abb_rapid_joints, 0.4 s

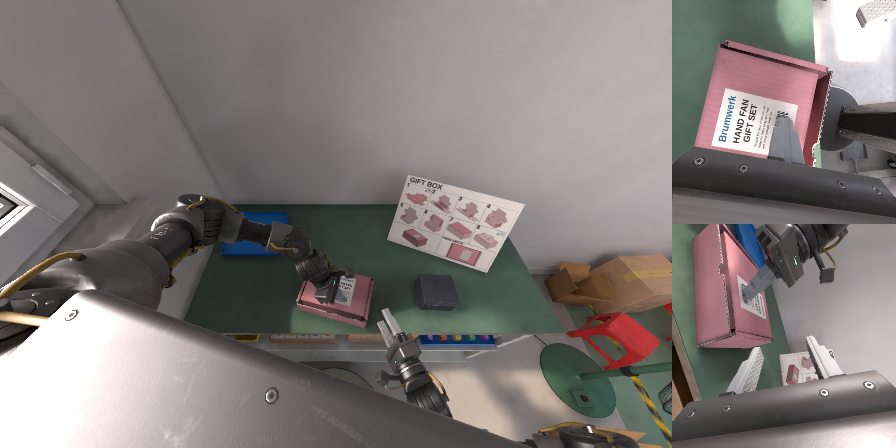R joints 19 30 -111 104 67 -10 -61, 346 -56 948, 80 57 -17, 21 0 98, 60. L joints 57 30 -102 100 -41 -21 56, 397 87 880, 1 -42 -91, -100 -3 0, 0. Torso joints 935. Base. Camera 121 23 1625, 60 18 -78, 29 -96 0
T_ROB_R: MoveAbsJ [18.8,30.3,-110.6,104.1,67.0,-10.0,-61.0], vmax, fine, tool0;
T_ROB_R: g_MoveTo 60.2;
T_ROB_L: MoveAbsJ [56.5,30.0,-101.6,99.7,-40.6,-20.8,56.0], vmax, fine, tool0;
T_ROB_L: g_MoveTo 0.0;
Set_torso [934.8];
Set_base [0.0,0.0,0.0];

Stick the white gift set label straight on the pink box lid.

T_ROB_R: MoveAbsJ [18.7,30.2,-110.6,103.8,67.1,-9.9,-61.1], vmax, fine, tool0;
T_ROB_L: MoveAbsJ [60.0,32.7,-101.6,105.3,-43.2,-20.8,59.8], vmax, fine, tool0;
T_ROB_L: g_MoveTo 40.0;
Set_torso [935.9];
